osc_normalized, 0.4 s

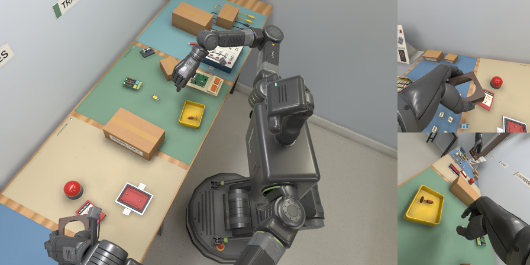R 354 -342 98, 26 9 -96, 51 83 22, 12, tips 15 27 125, 15 66 126, 6 43 74, -10 40 66, -21 39 60. L 639 271 201, 9 -49 -87, -98 -18 0, 72, tips 15 -5 124, 21 -92 126, 4 -92 125, -12 -93 122, -27 -90 109. Base. Camera 401 429 1041, -11 -50 -86, -99 1 12

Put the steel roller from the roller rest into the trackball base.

[0.231, -0.408, -0.004, -0.062, 0.167, -0.727, 0.75, 0.000, 0.000, 0.000, 0.000, 0.000, 0.000, 0.000, 0.000, 0.000, 0.000, 0.000, 0.000, 0.000, 0.000, 0.000, 0.000, 0.000, 0.000, 0.000, 0.000, 0.000, -0.19, 0.000, 0.000, 0.000, 0.000, 0.000, 0.000, 0.000, 0.000, 0.000, 0.000, 0.000, 0.000, 0.000, 0.000, 0.000, 0.000, 0.000, 0.000]
